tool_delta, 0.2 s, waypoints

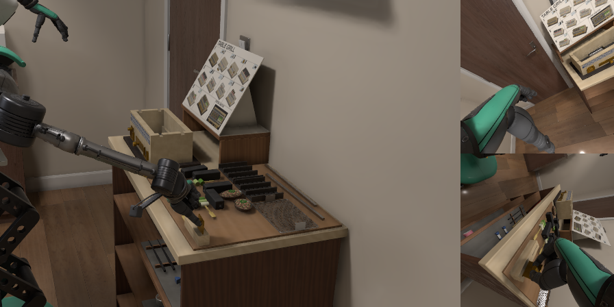R -60 636 1237, 58 79 19, -38 6 92, 0, tips 15 34 124, 16 56 126, 7 44 68, -10 40 61, -21 40 55. L -678 336 2115, 0 100 0, -85 0 -52, 96, tips 15 12 123, 21 -106 124, 4 -106 125, -13 -107 122, -28 -104 102. Base. Camera 1525, 2 34 94, 100 -5 0

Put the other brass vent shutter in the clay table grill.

R478504471500500500499t501506498i501493498m500500497r500500498l500500498 L499501500 B500500500
